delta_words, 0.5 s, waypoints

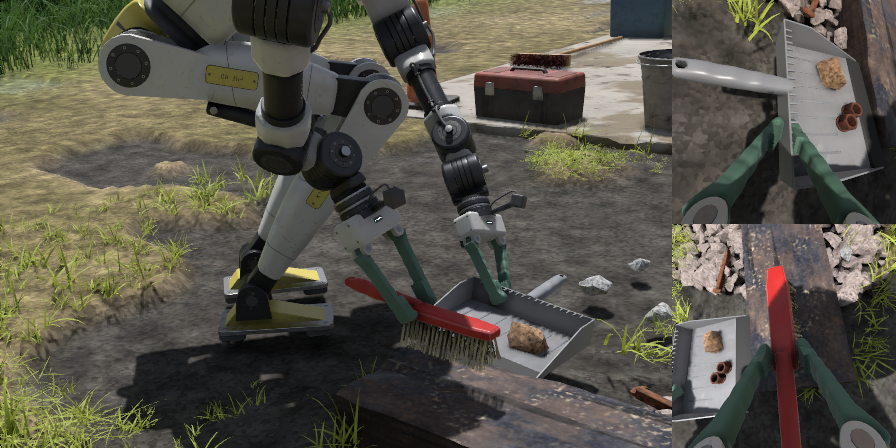R 89 525 1171, 46 84 -27, -65 11 -75, 35. L 270 641 1446, 18 77 -61, -72 -31 -62, 2. Camera 724, -2 32 95, 100 6 0

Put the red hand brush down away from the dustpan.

R left 4 up 1 near 8 tipaway 0 close 9 L left 7 up 3 near 7 tipnear 1 tipleft 1 close 2
